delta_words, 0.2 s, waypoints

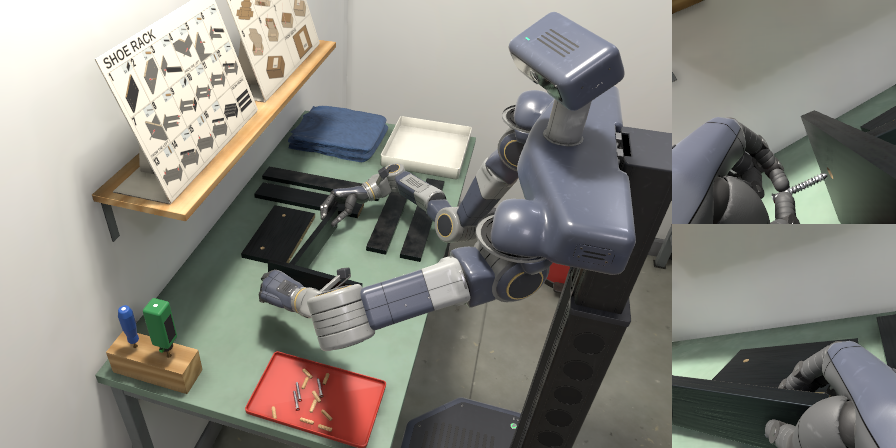R -9 1045 1341, -43 54 -73, -90 -22 36, 9, tips 16 38 123, 20 64 125, 6 61 125, -13 59 121, -28 59 110. L -147 1007 1011, -33 81 48, 74 54 -40, 0, tips 18 -37 106, 19 -53 108, 6 -45 63, -10 -43 55, -22 -42 50. Base. Camera 1093, 0 62 79, 100 0 0

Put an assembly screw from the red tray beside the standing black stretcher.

R down 4 near 1 tipright 1 close 9t500541475i500472487m499482491r501493497l500500500 L down 1 away 1 tipaway 0t500496498i501505497m500500500r500500500l501500500 B500500500
